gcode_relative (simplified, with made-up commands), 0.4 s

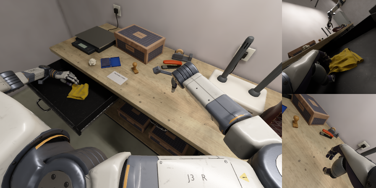R 566 -334 1032, 9 1 -100, 99 7 9, 34, tips 15 22 125, 24 71 125, 6 71 125, -10 40 66, -21 39 60. L 534 370 779, 16 -60 -78, -20 76 -62, 43, tips 15 -18 124, 24 -76 125, 7 -76 126, -10 -40 66, -22 -39 60. Base. Camera 82 -337 1510, 60 22 -77, 38 -92 3

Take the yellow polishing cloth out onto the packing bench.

T1 G91 G1 X0.0 Y0.0 Z0.0 A0.0 B0.0 C0.0 S33.4
T2 G91 G1 X1.4 Y-5.7 Z-0.4 A0.0 B0.0 C0.0 S44.1
